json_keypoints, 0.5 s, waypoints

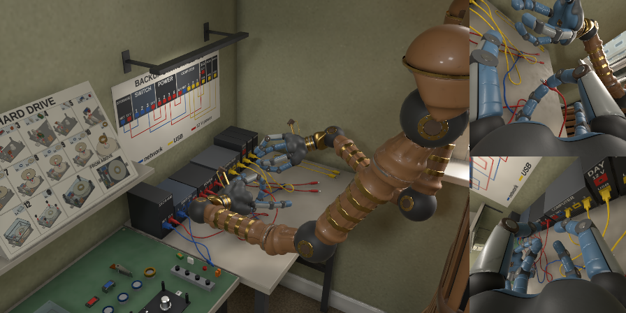R 696 -187 150, 83 43 -35, -36 -7 -93, 42, tips 0 -31 179, 31 0 179, 0 31 179, -31 0 179. L 611 -55 112, -31 -94 -14, -5 -13 99, 3, tips 0 11 161, 116 0 177, 0 -11 161, -116 0 177. Base. Camera -12 1165 1011, 45 -74 -49, -85 -52 0
{"right": {"points": [596.2, -238.8, 192.5, 707.2, -185.1, 179.0, 684.7, -189.5, 120.9], "thumb": [0.0, -31.1, 178.7], "index": [31.2, -0.2, 179.1], "middle": [0.1, 30.9, 178.8], "ring": [-31.0, -0.2, 179.2]}, "left": {"points": [647.6, 57.9, 128.4, 610.2, -56.5, 122.8, 611.3, -53.5, 100.3], "thumb": [0.0, 10.8, 161.2], "index": [115.7, 0.0, 177.5], "middle": [-0.2, -11.4, 160.9], "ring": [-115.7, -0.4, 177.0]}, "base": [0.0, 0.0, 0.000]}

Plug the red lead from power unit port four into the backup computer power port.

{"right": {"points": [554.4, -175.1, 146.2, 659.5, -111.0, 161.1, 631.5, -84.0, 112.2], "thumb": [0.0, -31.0, 178.7], "middle": [0.1, 31.0, 178.7], "ring": [-31.1, -0.2, 179.2]}, "left": {"points": [628.7, 100.1, 126.6, 671.0, -12.2, 136.6, 670.9, -12.2, 116.6], "thumb": [0.0, -0.8, 151.4], "middle": [-0.1, 7.7, 144.6], "ring": [-116.2, -0.4, 176.8]}, "base": [0.1, -0.1, 0.000]}
